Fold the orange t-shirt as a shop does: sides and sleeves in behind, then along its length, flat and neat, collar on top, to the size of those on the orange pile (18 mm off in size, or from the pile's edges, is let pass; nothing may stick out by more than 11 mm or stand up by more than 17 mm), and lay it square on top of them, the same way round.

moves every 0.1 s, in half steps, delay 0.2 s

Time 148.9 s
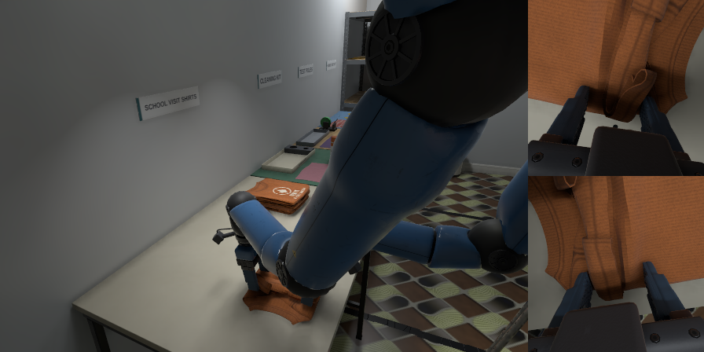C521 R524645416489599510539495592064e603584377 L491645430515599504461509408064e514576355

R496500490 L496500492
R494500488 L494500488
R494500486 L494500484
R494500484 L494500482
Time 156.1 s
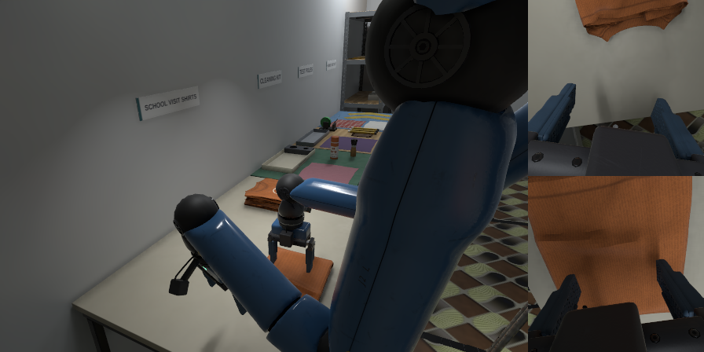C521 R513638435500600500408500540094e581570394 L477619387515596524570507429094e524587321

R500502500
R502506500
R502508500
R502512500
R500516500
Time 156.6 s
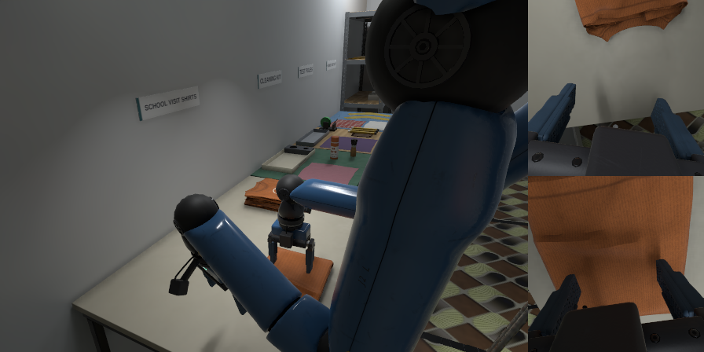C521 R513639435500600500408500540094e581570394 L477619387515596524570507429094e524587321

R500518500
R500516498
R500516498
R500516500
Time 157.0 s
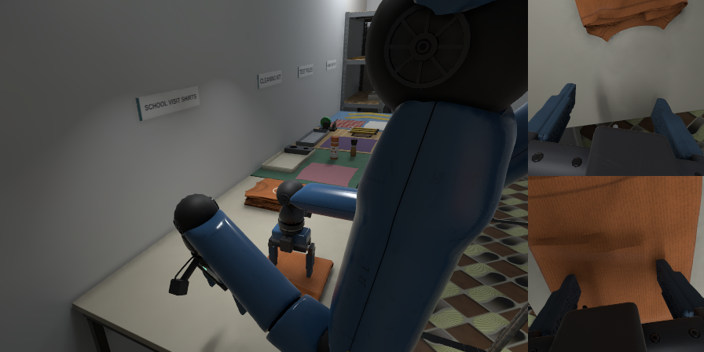C521 R513643435500600500408500540094e580569394 L477619387515596524570507429094e524587321

R500514500
R500510500
R502506500
hold
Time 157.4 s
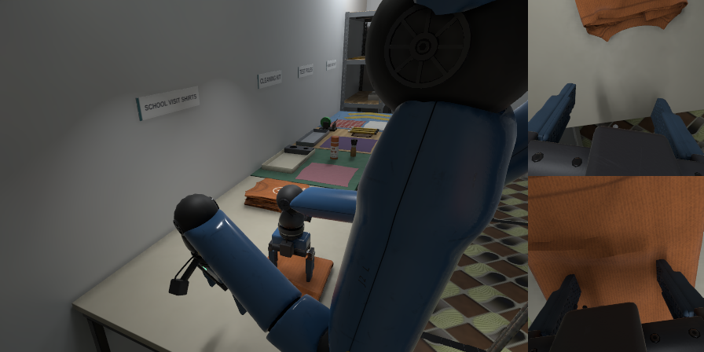C521 R513646435500600500408500540094e579569395 L477619387515596524570507429094e524587321

hold
hold
R500502498
R500504498
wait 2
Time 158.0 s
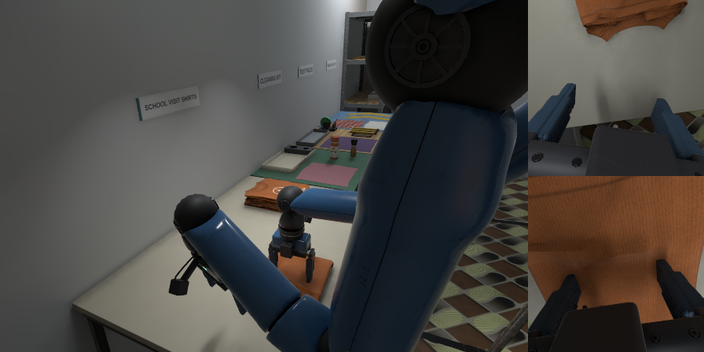C521 R513647435500600500408500540094e579569395 L477619387515596524570507429094e524587321

R500502500
hold
R500502500
R502502500
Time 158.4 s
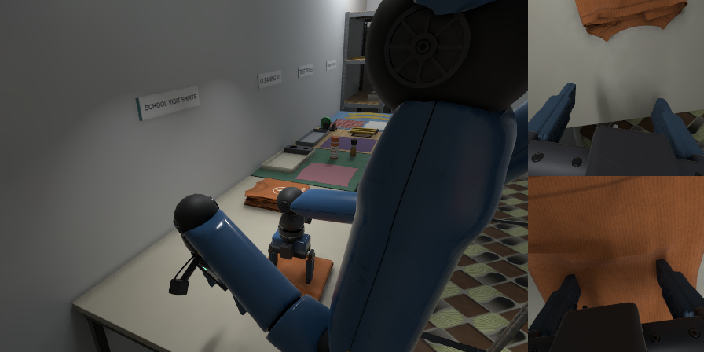C521 R513647435500600500408500540094e579569395 L477619387515596524570507429094e524587321

R502502500
R500504500
hold
hold
R502502500
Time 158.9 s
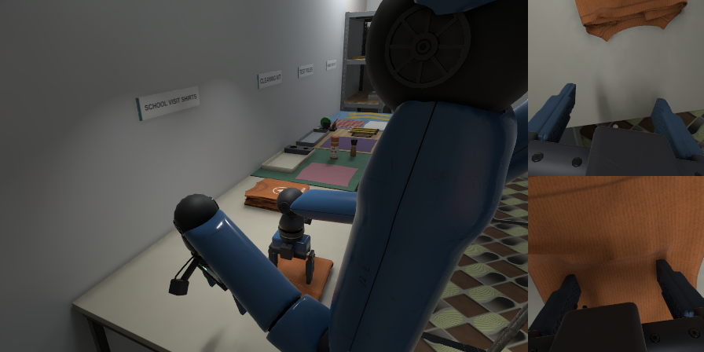C521 R513648435500600500408500540094e579568395 L477618387515596524570507429094e524587321

R502504500
hold
hold
R500504500
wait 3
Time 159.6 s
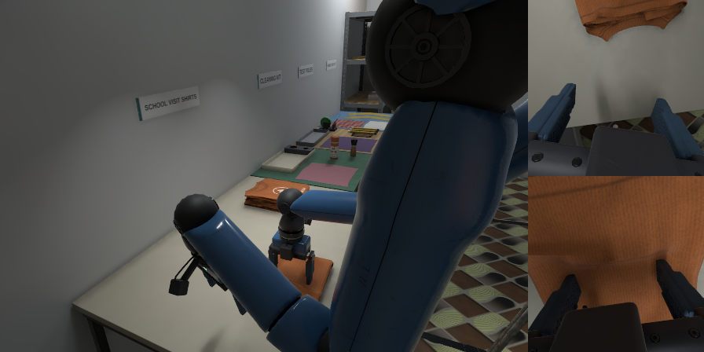C521 R513648435500600500408500540094e579568395 L477618387515596524570507429094e524587321

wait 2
R502504500500504500500
R502506500500506500500
R500504500500506500500
R500504500500508500500
R502504500500512500500
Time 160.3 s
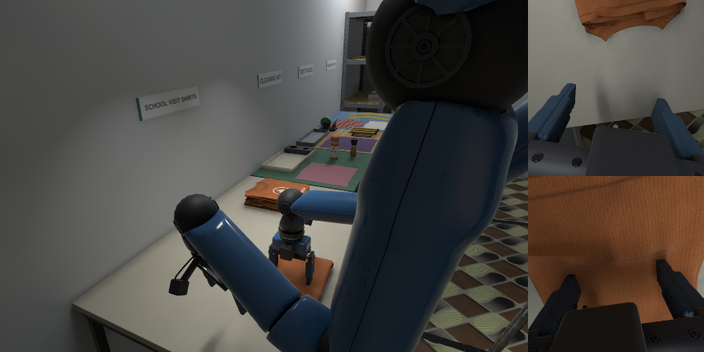C521 R513648435500600500409500542094e579568395 L477618387515596524570507429094e524587321

R502504500500514498500
R502506500500514498500
R500504498498516500500
R500504498498518500500
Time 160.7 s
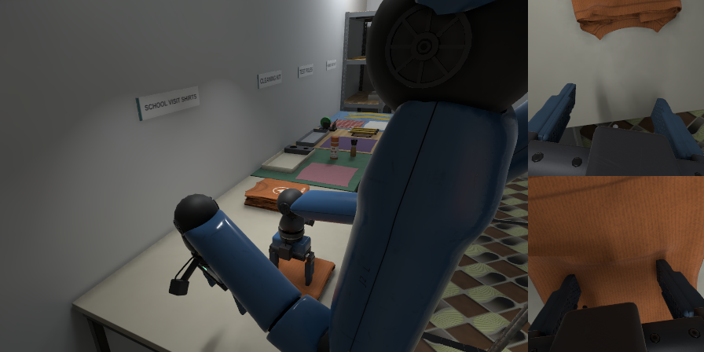C521 R513648435500600500413500549094e579568395 L477618387515596524570507429094e524587321

R502504500500518500500
R502504500500518500500
R502504500500520500500
R504504500500522498500
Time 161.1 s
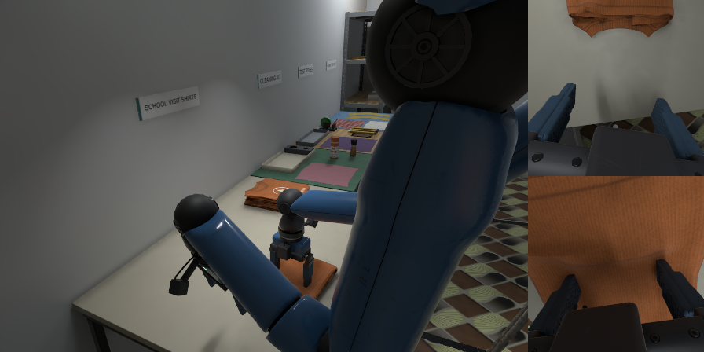C521 R513648435499600500420500560094e579568395 L477618387515596524570507429094e524587321

R506504498500524498500
R508504496500524500500
R510506496500524500500
R510506496498526500500
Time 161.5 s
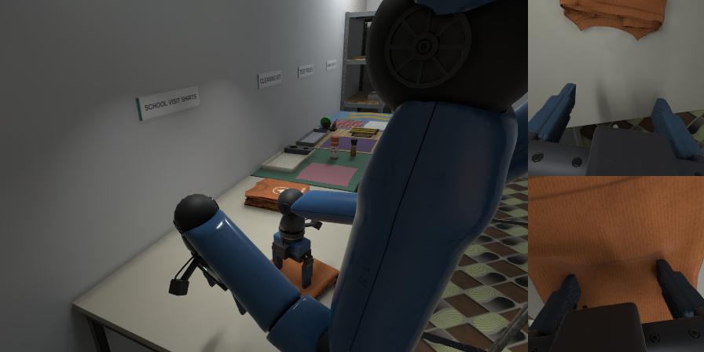C521 R513648435500600500431500572094e579569395 L477618387515596524570507429094e524587321

R512506496498526500500
R514506494500526498500
R516504494500528498500
R516504494498528500500
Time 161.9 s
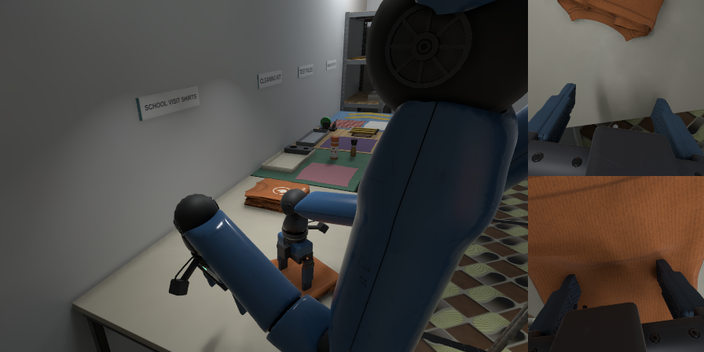C521 R515648434499600500445500583094e582571394 L477618387515596524570507429094e524587321

R518506494498526500500
R518504492500526498500
R518504492500528498500
R518506492500528500500
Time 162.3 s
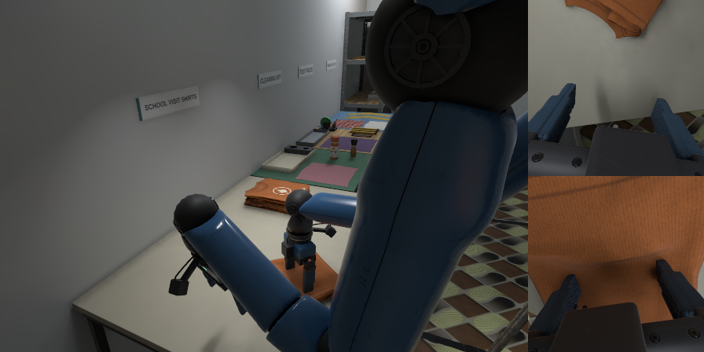C521 R518648433499600500462500593094e585573392 L477618387515596524570507429094e524587321

R520506494498526500500
R520506492498526498500
R520504492500526498500
R520506492500526500500
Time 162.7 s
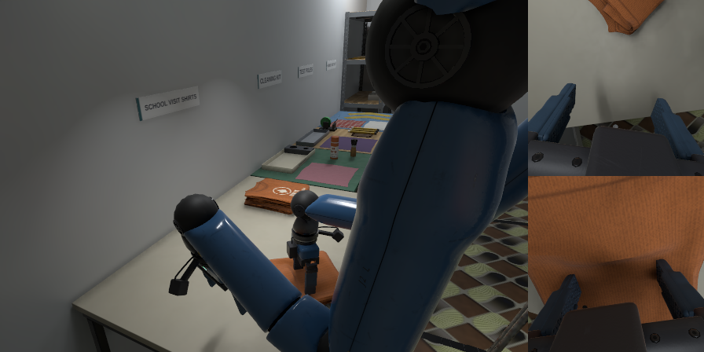C521 R522648432499600500482500598094e589576390 L477618387515596524570507429094e524587321

R522506492498526500500
R520506490498524498500
R520506490500524498500
R520504492500524500500
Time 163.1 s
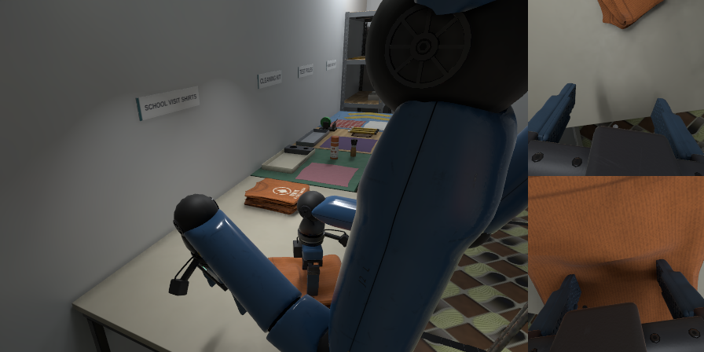C521 R526648431499600500501500600094e592578388 L477618387515596524570507429094e524587321

R520506492498522500500
R518506492498520498500
R518504492498520498500
R518506494500520498500
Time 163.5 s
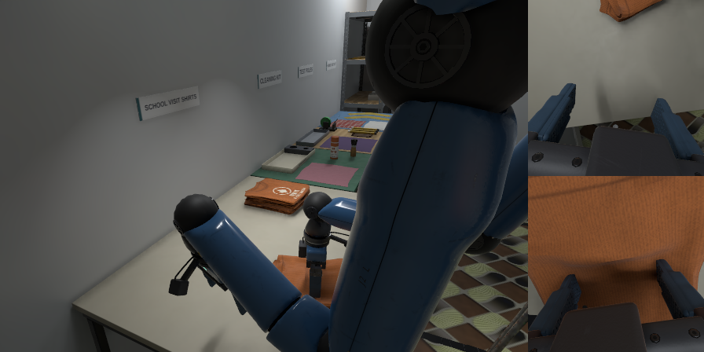C521 R529648429499600500517500599094e596580386 L477618387515596524570507429094e524587321

R516506494500518500500
R516504494498516500500
R516506494498514498500
R514506494500512498500
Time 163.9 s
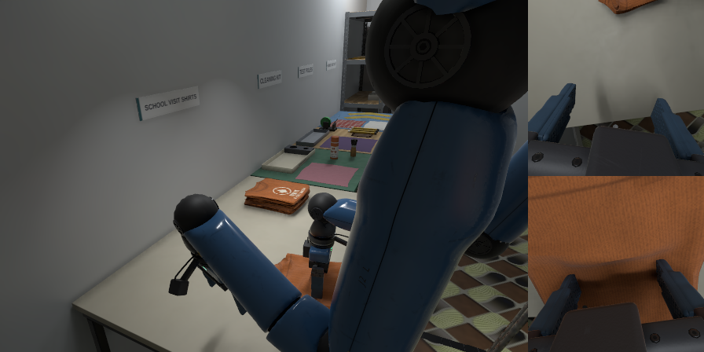C521 R532648428499600500531500595094e599581384 L477619387515596524570507429094e524587321

R512506496500512500500
R510506496498510500500
R510506496498508500500
R508504496500506498500
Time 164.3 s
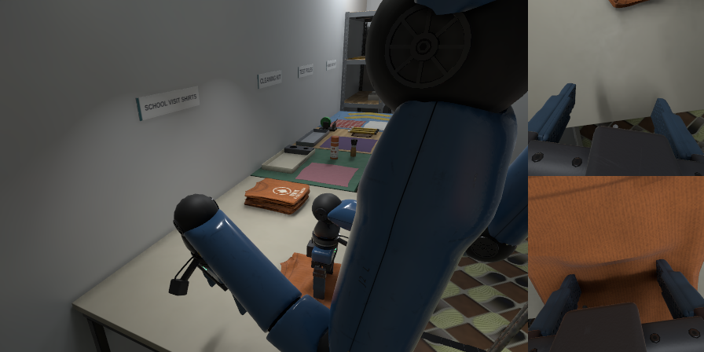C521 R535648427500600500540500592094e601583383 L477618387515596524570507429094e524587321

R506504498500504498500
R504506498
hold
hold
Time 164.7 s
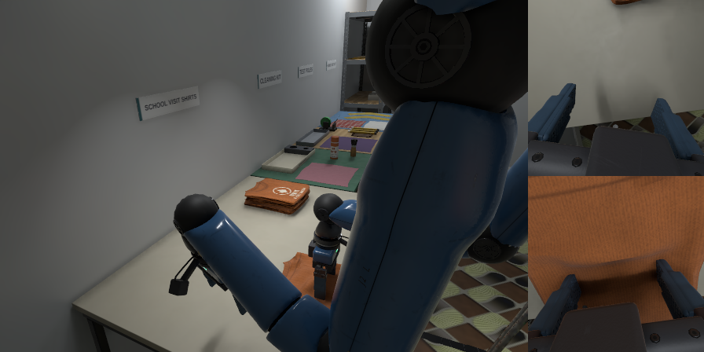C521 R536648427500600501542499591094e602583382 L477618387515596524570507429094e524587321

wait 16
R504502498498502500500
R504500498
R504498500498502500500
R502492500
R502484500498502500500
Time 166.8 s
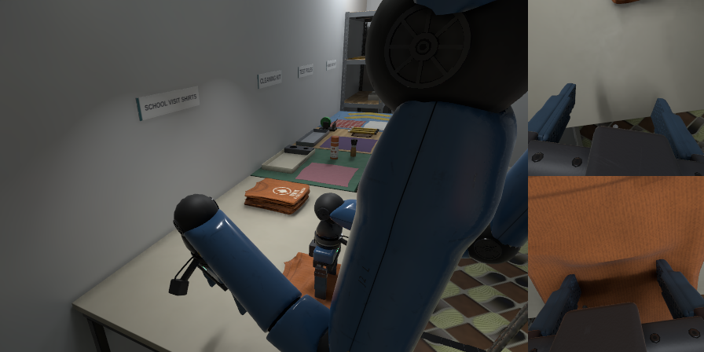C521 R536648427500600500543500590094e602583382 L477619387515596524570507429094e524587321

R502480498498504500497
R502476498498504500500
R502472498498506502500
R502472500496508502500
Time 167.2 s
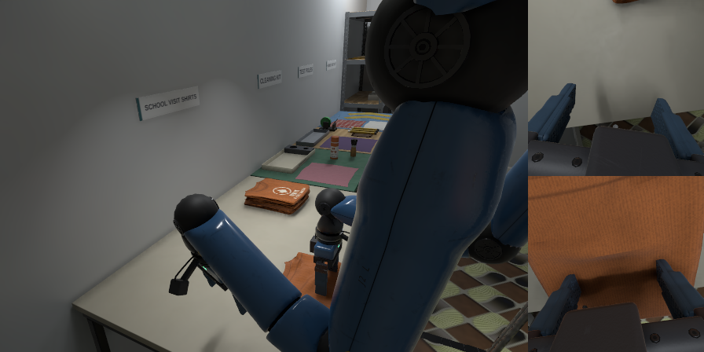C521 R536644426500600499545501589094e603583382 L477619387515596524570507429094e524587321

R506474498494510502500
R506476498494514504500
R506478498494516504500
R508480496492518504500
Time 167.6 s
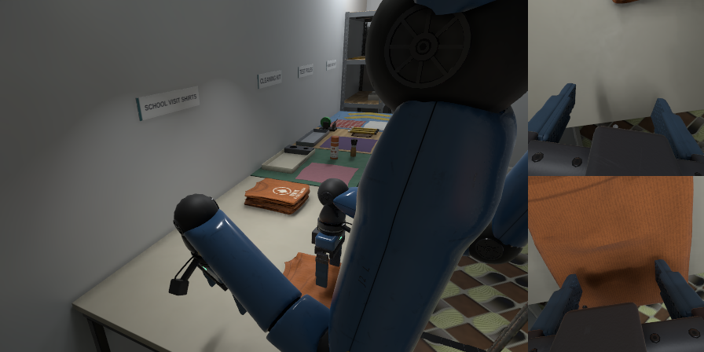C521 R537638426498600495551505586091e603583383 L477618387515596524570507429094e524587321

R510482494490520506497
R510484494490522508500
R510484496492524508500
R512486494490526508500
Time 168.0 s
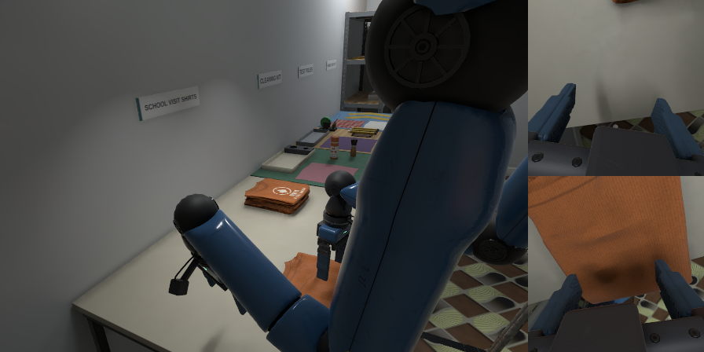C521 R539634425491599489564514575091e607584382 L477619387515596524570507429094e524587321

R514488494490526510500
R514488494490526512496
R514490492490526512495
R514492492492528512500
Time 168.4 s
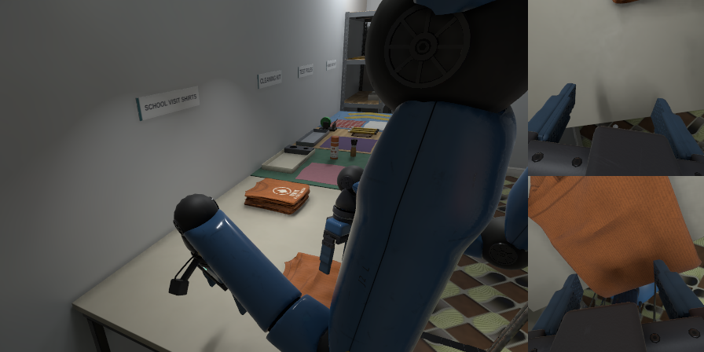C521 R542631424483597485575523562084e610585381 L477619387515596524570507429094e524587321

R514494492492528514500
R516494492492528514500
R516494492492526514497
R516494492494526516500
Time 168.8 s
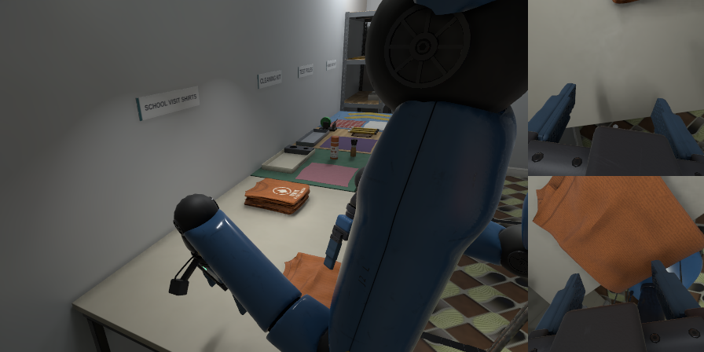C521 R545629422470594484583534543083e617587376 L477619387515596524570507429094e524587321

R518496492496528516500
R518498492496528516500
R518498490496526518497
R518500490496526518500
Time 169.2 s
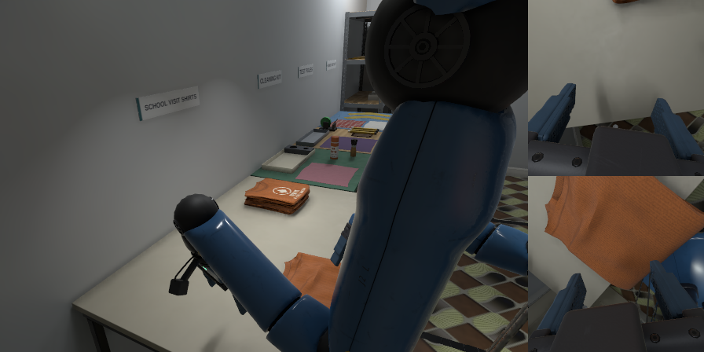C521 R549628421456589487586546524080e624588369 L477619387515596524570507429094e524587321

R520502492498528518500
R520502492500528518500
R520502490500528518497
R520504490500528518500
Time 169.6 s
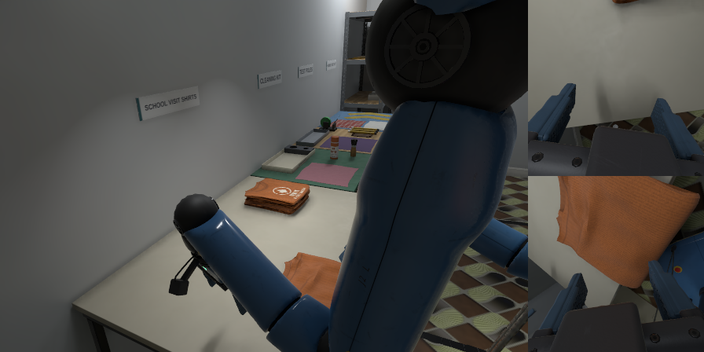C521 R553629419441581497581559503077e635587355 L477619387515596524570507429094e524587321

R518506490502526518500
R518508490504526516500
R518510490504524516500
R516512492504522516500
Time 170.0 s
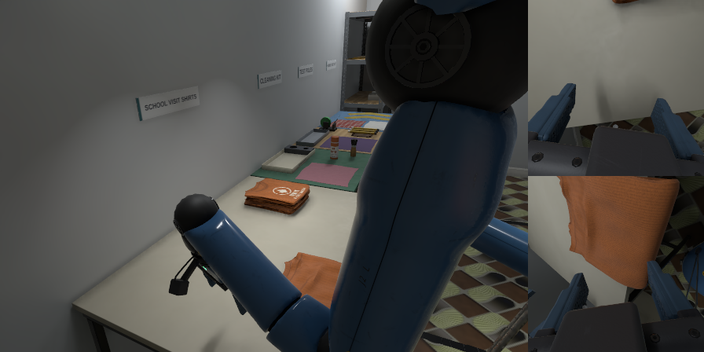C521 R557630417432573509572568489074e640585346 L477618387515596524570507429094e524587321

R514514494504522514497
R512518494504520514500
R510520494504516514500
R508522496504512512500
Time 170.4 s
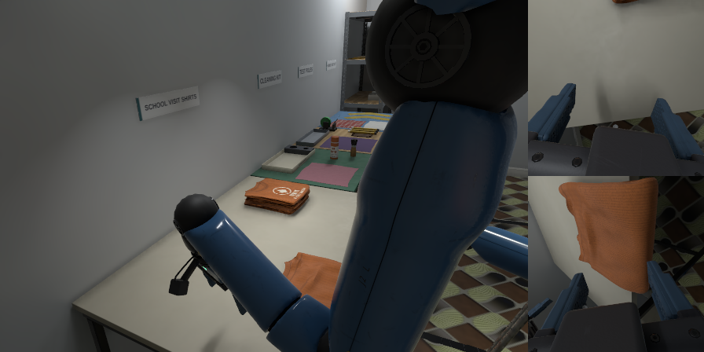C521 R560632415427565523561576480074e647581337 L477618387515596524570507429094e524587321

R506524498504510510500
R504524498504508508500
R502520498504506506500
R502516498504506506500
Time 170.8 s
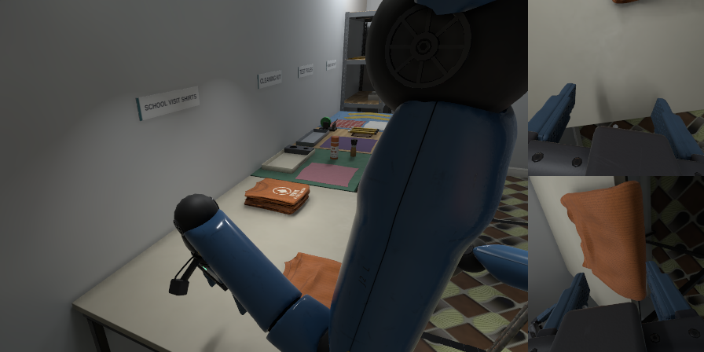C521 R562638414424557533552582477071e650579333 L477618387515596524570507429094e524587321

R502514500
R500510500500502502500
hold
R500502500
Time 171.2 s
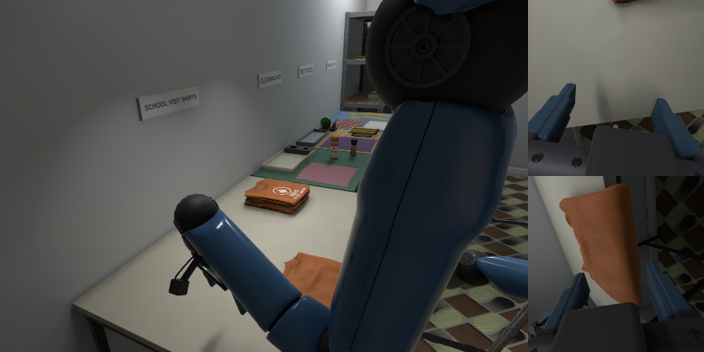C521 R562641414424554536548584476071e651579334 L477618387515596524570507429094e524587321

hold
hold
hold
R500500500502500502500
hold
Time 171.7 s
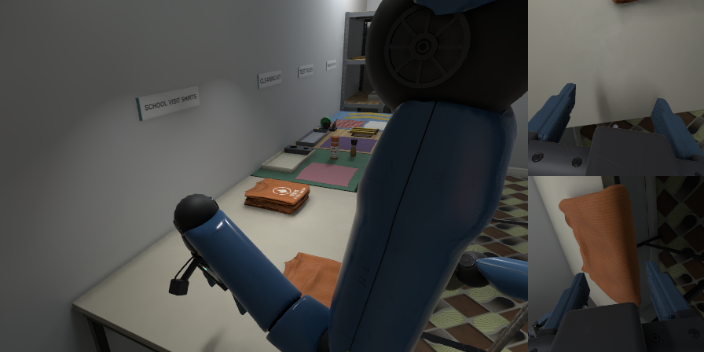C521 R562642414424554536548584476071e651579334 L477619387515596524570507429094e524587321

R502502498502500504500
R502504498502500506500
R502506498504500508500
R502506498504500510500
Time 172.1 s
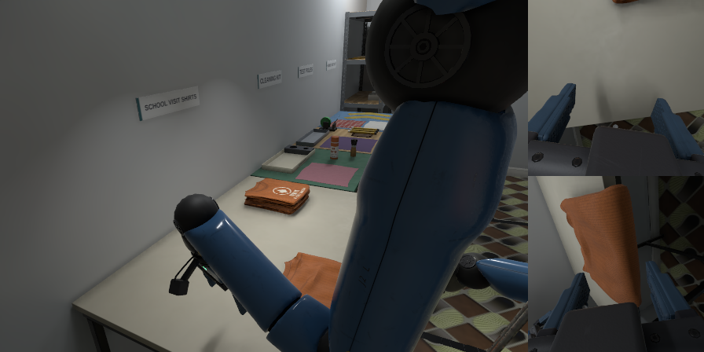C521 R562642414423552537547586477071e651579333 L477619387515596524570507429094e524587321

R502506498506500510500
R502508498506500512500
R504508498506500512500
R504508500506500512500
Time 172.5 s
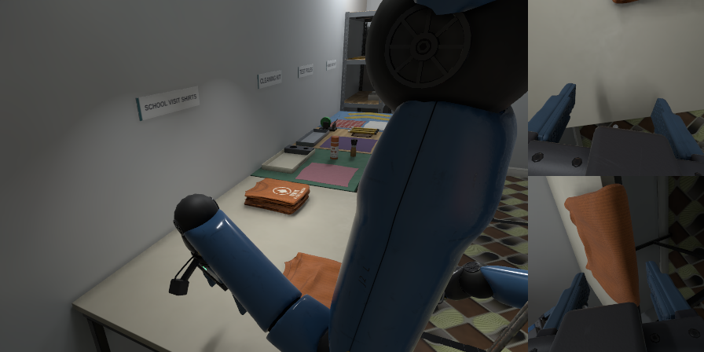C521 R563643414419545538541589480071e649579333 L477619387515596524570507429094e524587321

R502508500506500512500
R502508500506500512500
R502508498506500512500
R502508498506500514500
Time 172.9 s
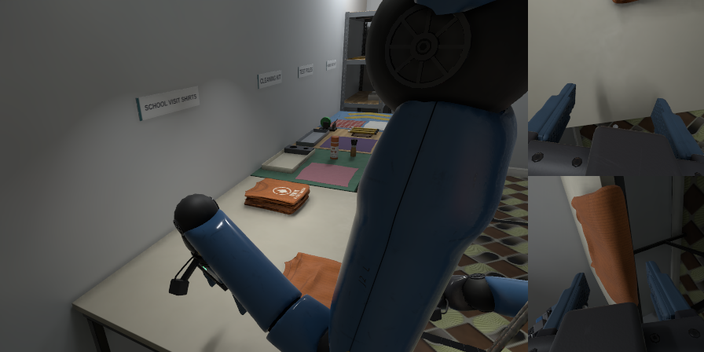C521 R563645414415535540531594485071e646580333 L477619387515596524570507429094e524587321

R502508498506500514500
R500508500506500512500
R500508500506500512500
R498506502506500512500
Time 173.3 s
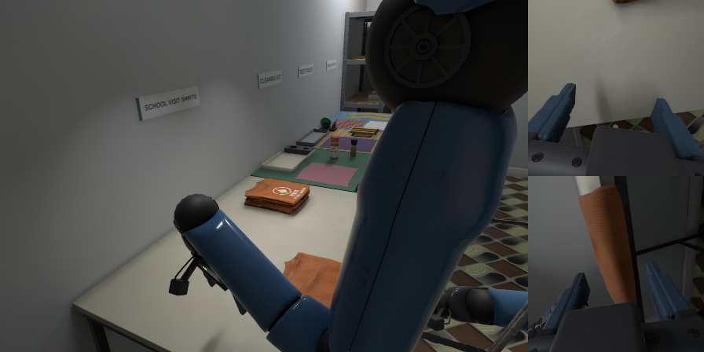C521 R564647413413525541522597489071e643581334 L477618387515596524570507429094e524587321

R498506502506500510500
R496506502506500510500
R494504502504500510500
R494504502504500508500
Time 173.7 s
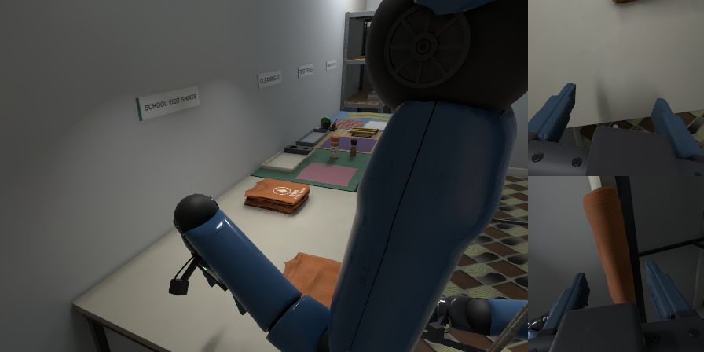C521 R564649414411514543513599494071e640583339 L477619387515596524570507429094e524587321

R492504504504500508500
R490502504502500506500
R488500506502500506500
R486502506502500504500
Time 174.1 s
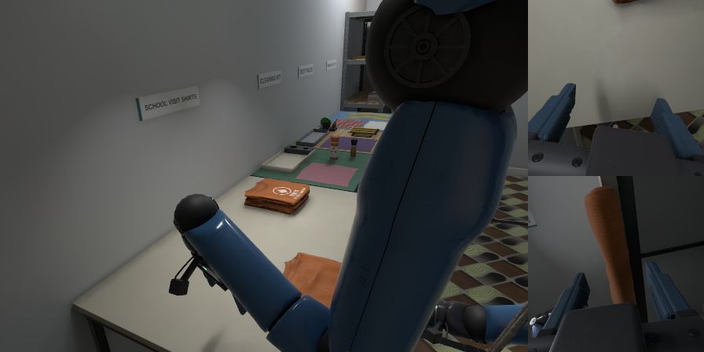C521 R562650414410508543507600496071e639584343 L477619387515596524570507429094e524587321

R486502506502500504500
R486500506
R486500506502500502500
R486500506
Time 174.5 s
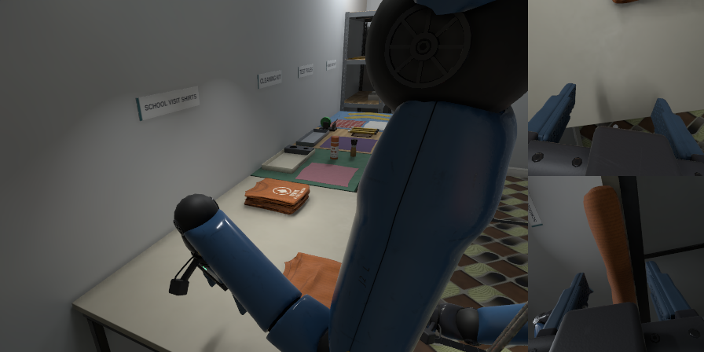C521 R559650416410503543503600498071e638586348 L477619387515596524570507429094e524587321

R486500506
R486500506
R488500508
R488498506
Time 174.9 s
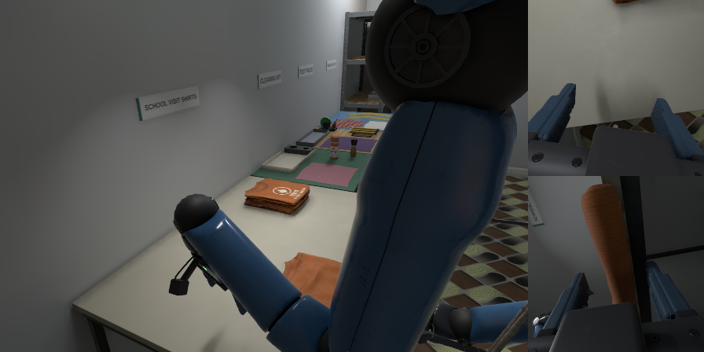C521 R556650417410502543502600499071e638586351 L477619387515596524570507429094e524587321

R488498506
R490500504
R492500504
R494500504
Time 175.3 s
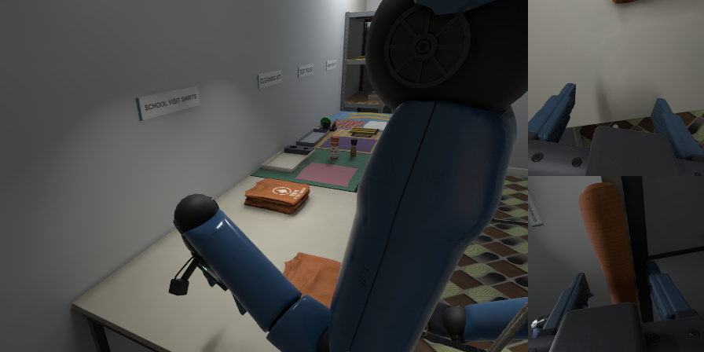C521 R553650418410502543502600499071e637587353 L477619387515596524570507429094e524587321

R494500502
hold
hold
R500498500
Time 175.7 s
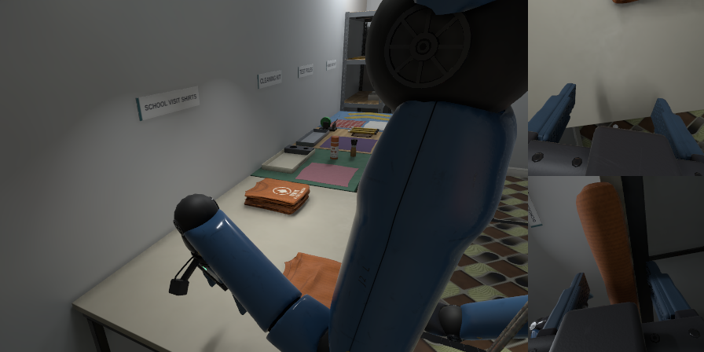C521 R552650419410502543502600499071e637587354 L477619387515596524570507429094e524587321

hold
hold
R500500500500500500489
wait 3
R500498500500500500491
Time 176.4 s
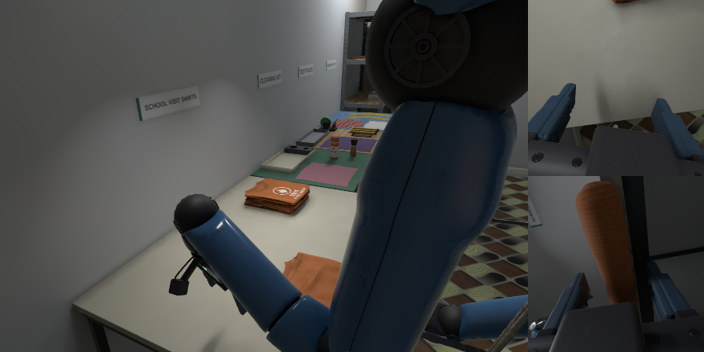C521 R552650419410502543502600499059e637587354 L477619387515596524570507429094e524587321

hold
hold
R500498500500500500491
hold
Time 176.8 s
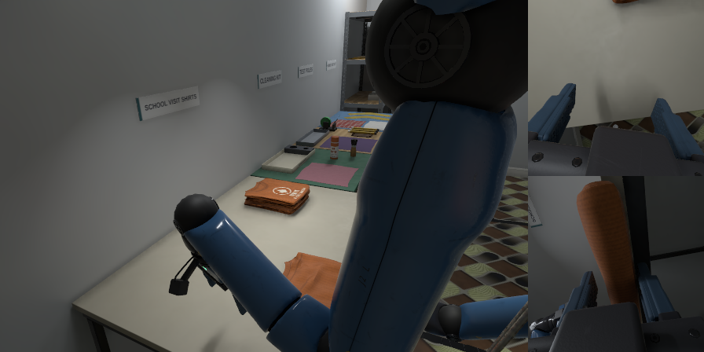C521 R552650419410502543502600499050e637587354 L477619387515596524570507429094e524587321

hold
R500500500500500500491
R500498500
R500498500500500500490
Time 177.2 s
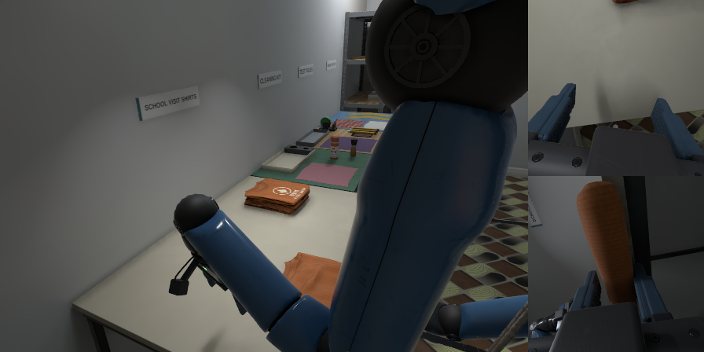C521 R552650419410502543502600499032e637587354 L477619387515596524570507429094e524587321

R500498500500500500490
hold
hold
R500500500500500500493
hold
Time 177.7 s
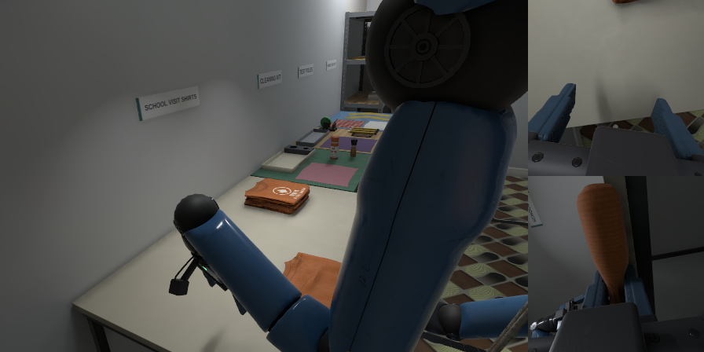C521 R552649419410502543502600499023e637587354 L477619387515596524570507429094e524587321

hold
R500498500500500500504
hold
R500500500
R500500500500500500492
R500500500500500500492
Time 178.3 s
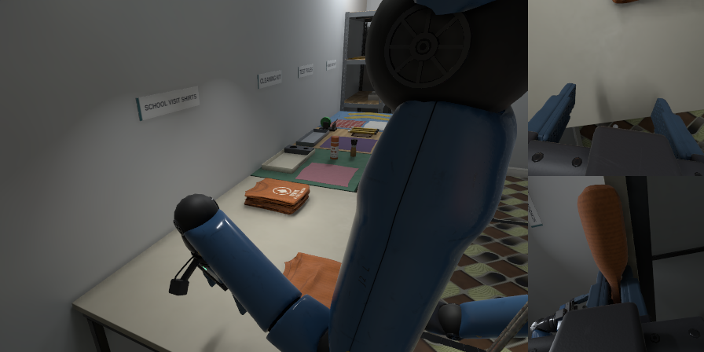C521 R552649419410502543502600499016e637587354 L477619387515596524570507429094e524587321

R500500500500500500492
hold
R500498500500500500495
R500498500500500500495
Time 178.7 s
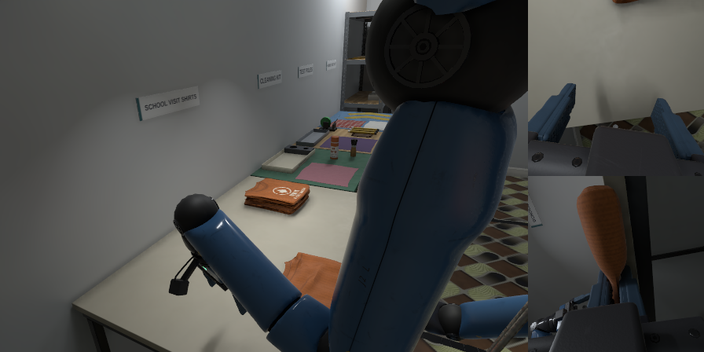C521 R552649419410502543502600499010e637587354 L477619387515596524570507429094e524587321

R500500500500500500495
hold
hold
hold
